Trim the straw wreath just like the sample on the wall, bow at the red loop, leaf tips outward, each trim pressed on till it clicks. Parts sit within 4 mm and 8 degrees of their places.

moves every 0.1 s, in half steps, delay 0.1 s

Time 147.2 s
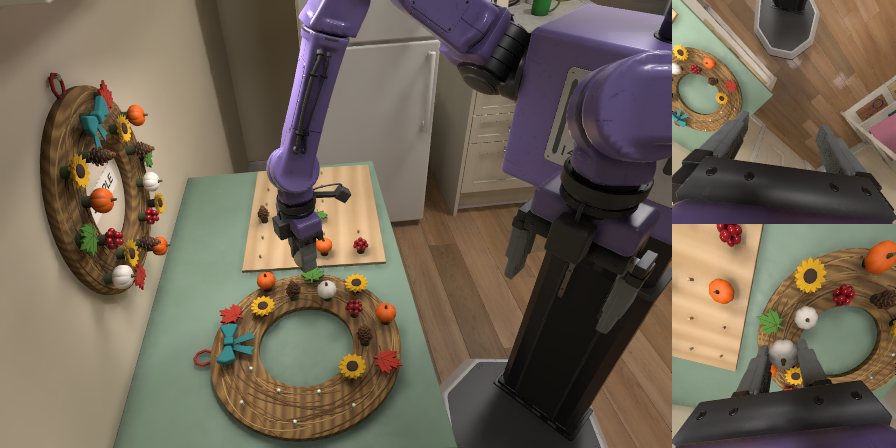C540 R479655406500600500553500415038e511523418 L558594331500600500568500426094e631524293

R546500373498486499500
R546500373498486499500
R545500375500486500500
R545502375500486500500
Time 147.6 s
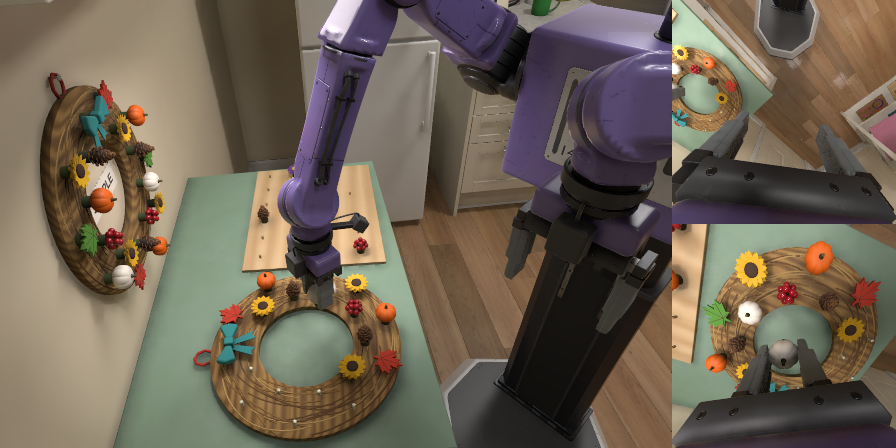C540 R487655383500600500560500420038e518525404 L558594331500600500568500426094e631524293

R545506375498486499500
R546508373498486499500
R544510378498486499500
R537506395498488499500
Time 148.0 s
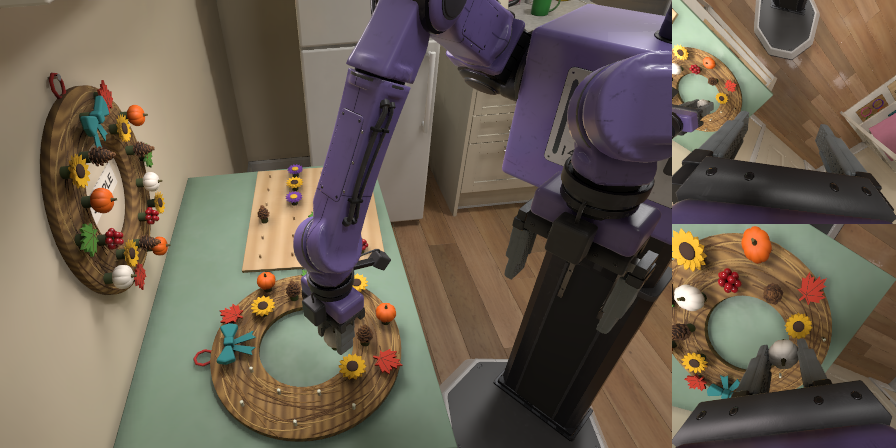C540 R495656360500600501567500425038e526530392 L558594331500600500568500426094e631524293

R527504422499492502500
R517500455
R506500480
R500500496498498499500
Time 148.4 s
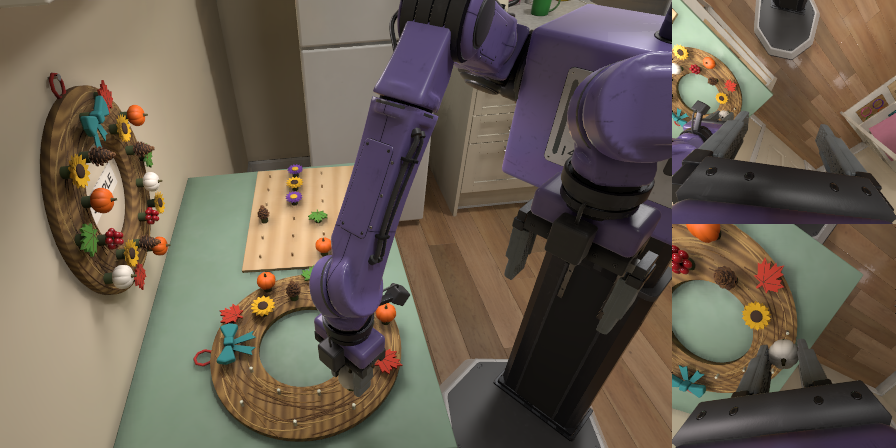C540 R500657344500600501571501429038e531535384 L558594331500600500568500426094e631524293

R500500500
R500500500
hold
hold
